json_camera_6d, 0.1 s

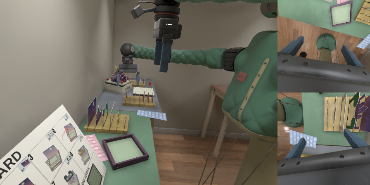R -65 -52 976, 2 100 4, -97 3 -25, 110. L 64 -86 476, -8 94 33, -3 -33 94, 110. Camera 519, 8 -94 -33
{"right": {"position": [-0.065, -0.052, 0.976], "rotation": [0.248, 0.033, -0.968, -0.969, 0.027, -0.247], "gripper": 0.110}, "left": {"position": [0.064, -0.086, 0.476], "rotation": [-0.996, -0.066, -0.060, -0.035, -0.334, 0.942], "gripper": 0.110}}

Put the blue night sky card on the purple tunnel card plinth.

{"right": {"position": [-0.076, -0.037, 0.953], "rotation": [0.192, 0.109, -0.975, -0.981, 0.027, -0.190], "gripper": 0.110}, "left": {"position": [0.064, -0.086, 0.476], "rotation": [-0.996, -0.067, -0.061, -0.035, -0.335, 0.941], "gripper": 0.110}}
